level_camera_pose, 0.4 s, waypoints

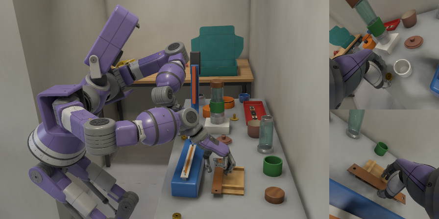R 147 640 1029, 0 100 0, 98 0 -21, 42, tips 15 18 124, 24 76 125, 6 75 125, -10 40 66. L 44 638 1359, 0 100 0, -67 0 -74, 42, tips 15 -18 125, 24 -75 125, 7 -75 125, -10 -41 66. Base. Camera 682, -2 37 93, 100 6 0
R537660507500600500598500479042t500500500i500500500m500500500r500500500 L511659590500600500433500426042t500500500i500500500m500500500r500500500 B500500500

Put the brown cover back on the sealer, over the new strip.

R537664507500600500598500479041t500501500i500499500m500499500r500500501
